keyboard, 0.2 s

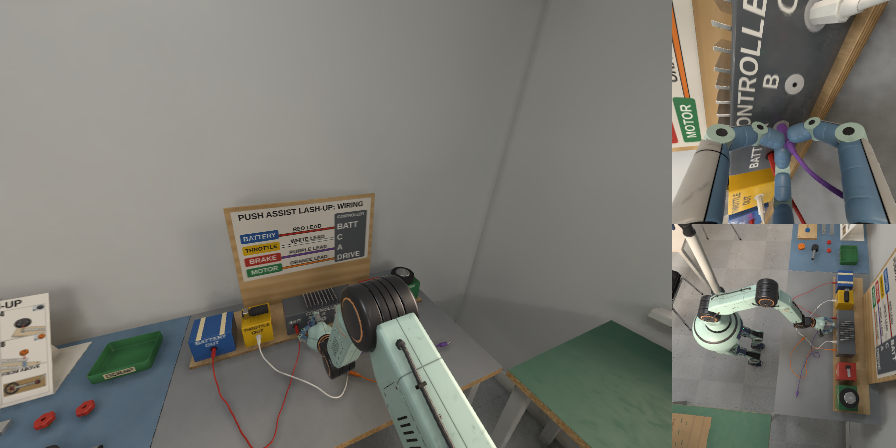R -95 687 634, -40 38 83, -11 88 -46, 7, tips 0 -8 128, 12 6 132, -12 5 132. Base. Head -19 23. Camera 739, 0 39 92, 100 0 0

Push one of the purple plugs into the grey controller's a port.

> a1 f1 w3 x7 thumb 0 -2 0 middle 1 0 -1
